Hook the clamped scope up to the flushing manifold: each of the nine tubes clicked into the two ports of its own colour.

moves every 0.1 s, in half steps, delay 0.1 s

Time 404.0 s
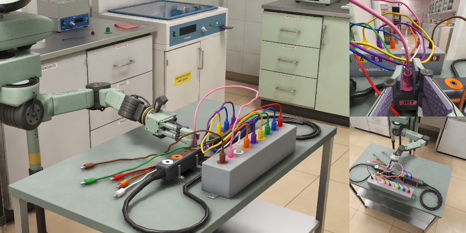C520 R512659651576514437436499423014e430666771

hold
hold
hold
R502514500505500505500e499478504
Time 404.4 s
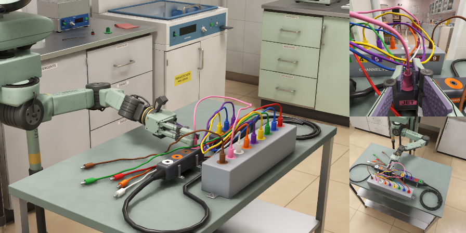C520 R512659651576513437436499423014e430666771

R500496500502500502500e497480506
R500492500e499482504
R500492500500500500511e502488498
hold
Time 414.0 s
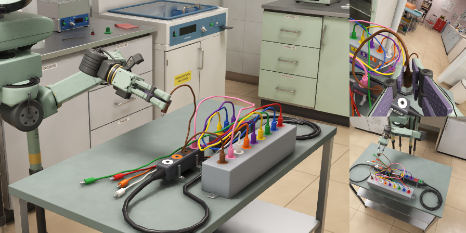C520 R493627636584529455466465413014e446632749

R545532521512520470500
R541542519513522472500e470564552
R533556518515526474500e464566551
R524568513515528478500e463566545
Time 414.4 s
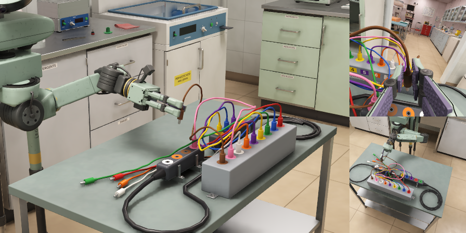C520 R502634640582516444447482417014e441645760

R515580508514528480500e463564541
R509582505512528482500
R502554502507518489500
hold
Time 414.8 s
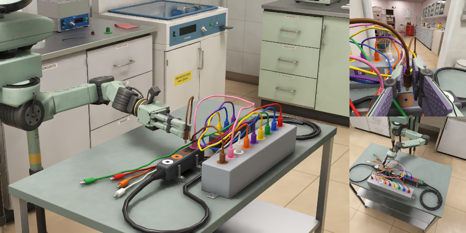C520 R505651642571511430430498428014e434659768

R500502500
hold
hold
hold
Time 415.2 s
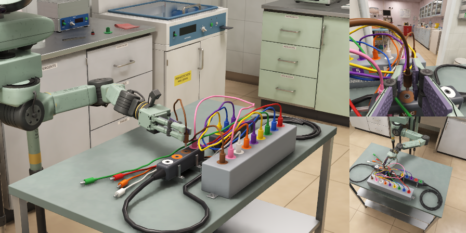C520 R505652642570511430429499429014e433661769

hold
hold
hold
hold
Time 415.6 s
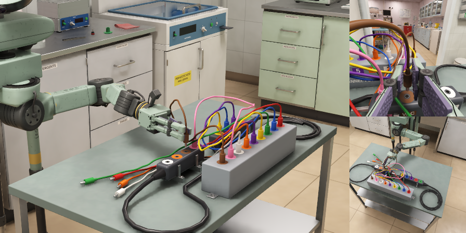C520 R505652642570511430429498429014e433661769

hold
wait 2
R500510500502500502500
R502520500504502501500
R502522500e498496500
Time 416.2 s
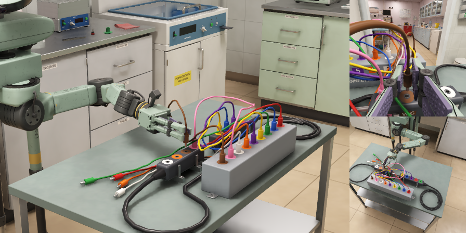C520 R505652642570511430429499429014e433661769

R500518500e498502500
R500520500500500502500e500520498
R500524500502500502500e501532496
R502526500502500504500e501528496
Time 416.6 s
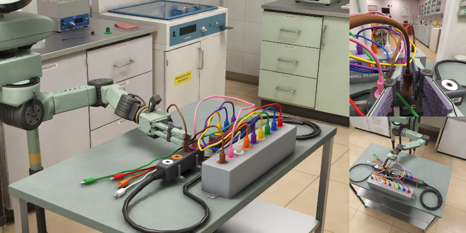C520 R505656642570512429429499430014e432663769

R504534498505498507500e505516493
R504536498507498507500
R506542497507500509500
R506542497
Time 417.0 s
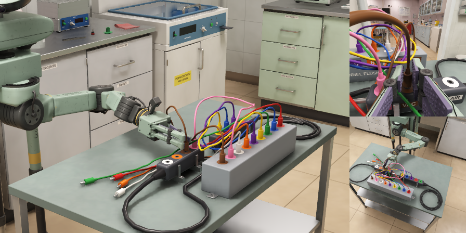C520 R505658642570512430429500429014e433668768

hold
hold
R504514499505500505500
R502496500502500502500
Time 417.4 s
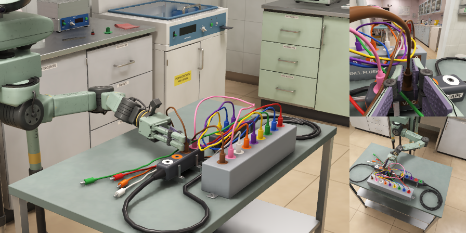C520 R505659642570513429429500430014e433668768

R502492500
R500492500500500500511
R500492500500500498500
hold
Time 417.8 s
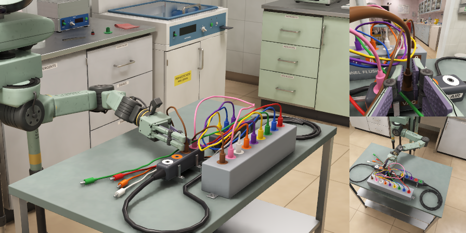C520 R505658642569513429428499430017e433667769

hold
hold
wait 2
R488498514
R475492527500498500500e471488524
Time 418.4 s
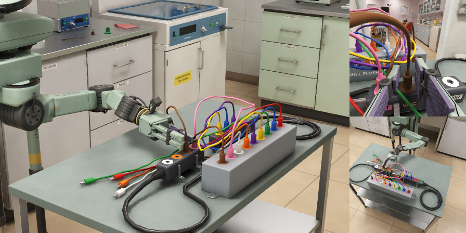C520 R505658642569513429429500430026e433667769

R463466541499488506500e467466528
R457440546500476512500e478442519
R461430543498470516500
R470434536496468519500e501420496
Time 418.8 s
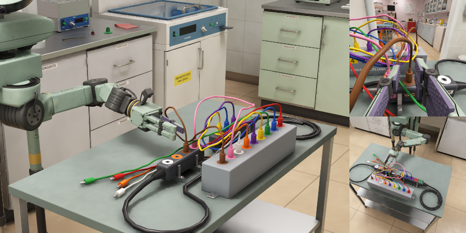C520 R498651649575516435435497424026e427661774

R481444525495468523500
R489452511495468523500
R498462498495472525500
R505466489493474527500
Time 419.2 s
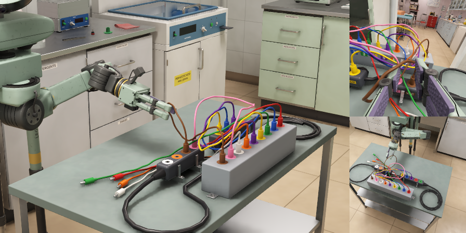C520 R494640655583525451452487413026e429644771

R506474483492476529500
R505480477492478529500
R502484469494482531500
R500488466494484533500
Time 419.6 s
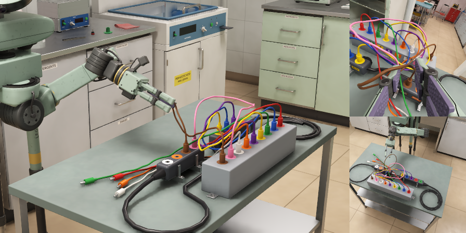C520 R495633652584542466476473407026e437631760

R492490465492486535500
R485492464494488535500e533476439
R477494465494490535500e540496436
R469496462496490535500e536494437
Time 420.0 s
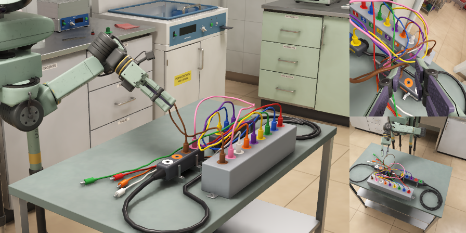C520 R493631644574561472494465406026e444623747

R459498461497490537500
R453498462496492535500
R443500463499492536500
R437502464501492536500
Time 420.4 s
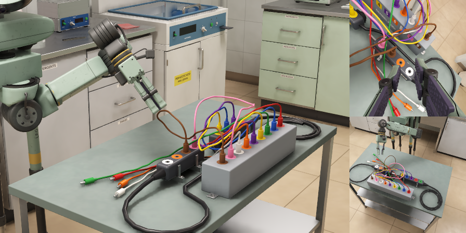C520 R485630636557578475510463408026e450620734

R429504465501492536500
R425506465501490536500
R419512466503490536500
R415516466505488536500
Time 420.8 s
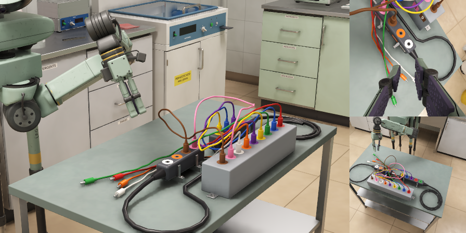C520 R470631629536591478525468409026e451616723

R416524470506488535500
R416532472508486535500e510504454
R427544477508484533500e513514462
R435558480508482531500e516520470
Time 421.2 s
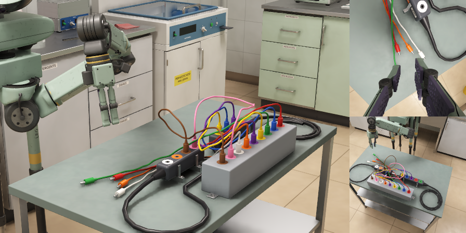C520 R451636622513598485540481411026e453614713

R454574486510480531500
R469578492510482529500
R485552496504488518500
R496518499501496506500
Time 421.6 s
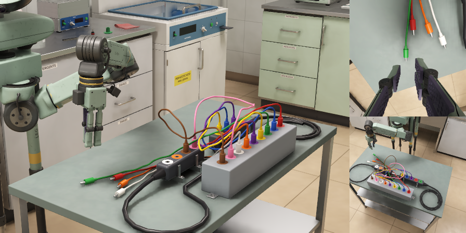C520 R441648619495600492554496416026e457620708

hold
R500500500
R502508502
R513544508500504500500
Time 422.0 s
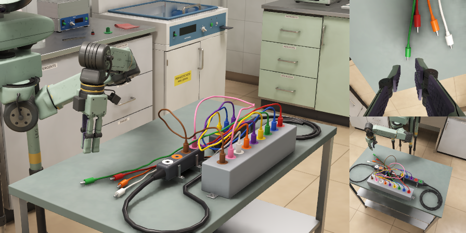C520 R440653619490599493557500418026e457621708

R526582513500506500500
R521592509e517554520
R506580503500502500500
R500562500
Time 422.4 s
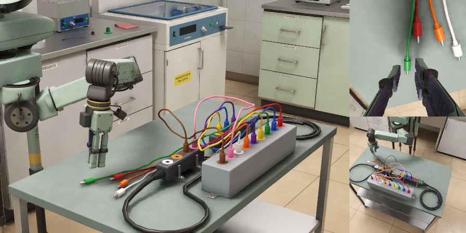C520 R443667621490599494554500416026e460629711

R500546502
R500526500
R500514500
hold
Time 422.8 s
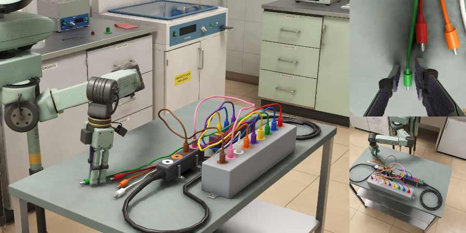C520 R443677621490599494554500416025e461634713

hold
R500506500500500502475
hold
hold
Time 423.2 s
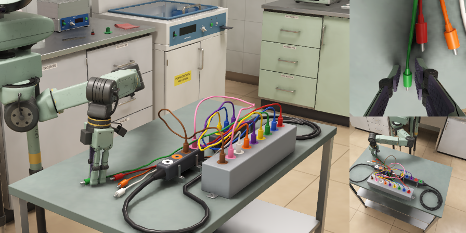C520 R443677621490599493554500416024e461634713

hold
hold
hold
hold
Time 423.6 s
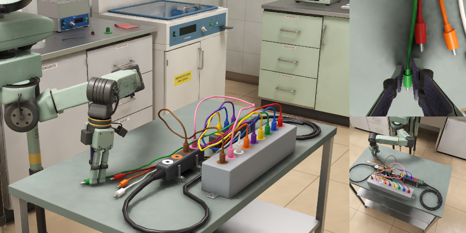C520 R444677621490599493554499416015e461634713

R498504502
hold
hold
R498482502
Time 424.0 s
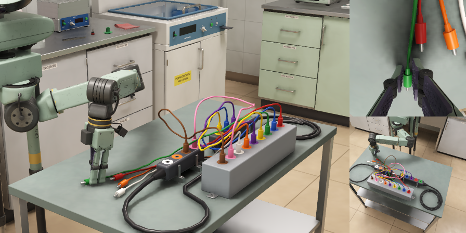C520 R444677621490599493554499416014e461634713

R498458502500500500500
R504424501493502491500
R511400507486506482500e482458520
R520390516481506476500e480462533
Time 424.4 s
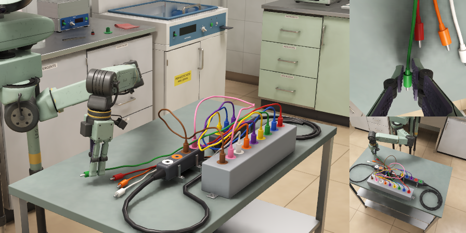C520 R444669621492599491554497416014e460630713

R531396524481506474500
R545404535482504470500
R556412543482502468500
R565424552484500466500
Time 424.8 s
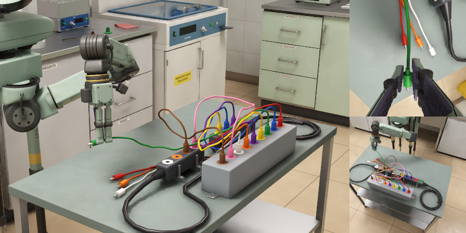C520 R450647626510597477547475415014e455622722

R572436557487496463500
R578446563491494461500e472502562
R581454566495492460500e473508560
R581464568499490462500
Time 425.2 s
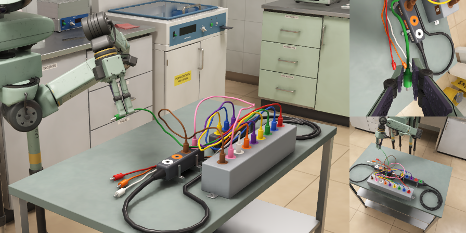C520 R465632638535588468539455420014e449621737

R583468570501488462500
R585472570503488461500
R583476570505488463500
R586480572509488463500
